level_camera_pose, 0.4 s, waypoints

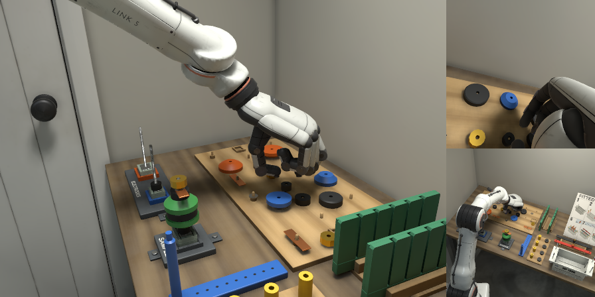R 112 336 652, 3 100 8, 99 -2 -10, 12, tips 24 43 155, 25 90 157, 9 62 106, -14 57 94, -30 55 85. Camera 1228, -2 38 93, 100 5 0
R528584413503600508599498490012t500500500i500500500m500500500r500500500l500500500

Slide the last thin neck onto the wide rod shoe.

R528592415503600508599498489011l501500499
